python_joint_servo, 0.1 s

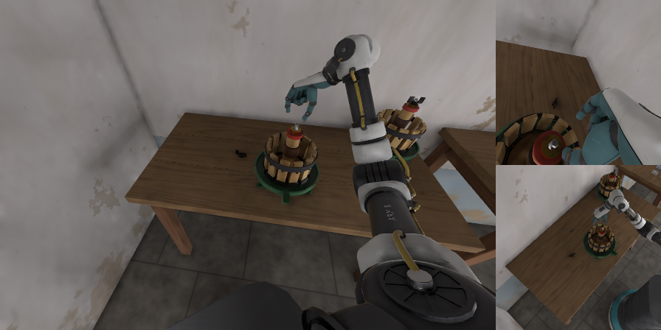R joints 51 50 90 70 -103 -6, 522 -437 305, -5 16 -99, 94 35 1, 31, tips 15 15 124, 15 79 125, 6 44 74, -10 40 66, -21 39 59. Torso joints 311. Base. Head -26 43. Camera 95 -42 632, 61 -32 -72, -44 -90 2
arm.servo_j([0.892, 0.871, 1.577, 1.224, -1.799, -0.107])
arm.gripper.move(0.031)
arm.move_thumb(0.015, 0.015, 0.124)
arm.move_index(0.015, 0.079, 0.125)
arm.move_middle(0.006, 0.044, 0.074)
arm.move_ring(-0.010, 0.040, 0.066)
arm.move_little(-0.021, 0.039, 0.059)
torso.move(0.311)
base.move(0.000, 0.000, 0.000)
head.move(-0.453, 0.751)

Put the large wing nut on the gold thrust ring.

arm.servo_j([0.987, 0.709, 1.474, 0.927, -1.787, -0.048])
arm.move_little(-0.021, 0.040, 0.059)
head.move(-0.452, 0.752)
